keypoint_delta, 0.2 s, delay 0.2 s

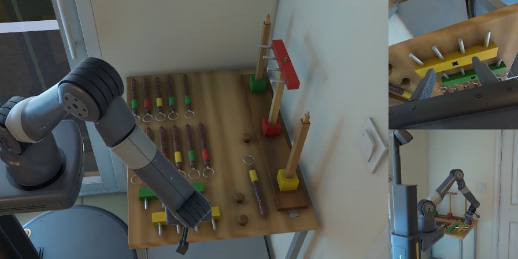R -12 1015 575, -4 91 42, -99 0 -11, 70. Base. Camera 1078, 1 75 66, 100 -1 0

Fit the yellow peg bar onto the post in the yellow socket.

R500511500
